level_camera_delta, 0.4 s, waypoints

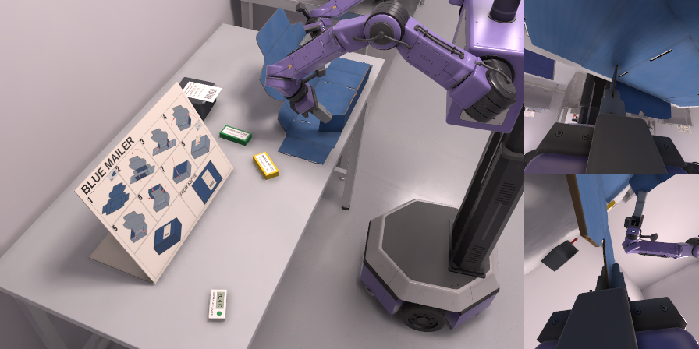R 122 937 1500, -40 0 -92, 82 -46 -35, 7. L 186 992 1206, 68 73 6, -6 -2 100, 2. Base. Camera 1060, 0 72 70, 100 0 0

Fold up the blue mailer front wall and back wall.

R500500500501500501493 L515504537497590503498 B500500501
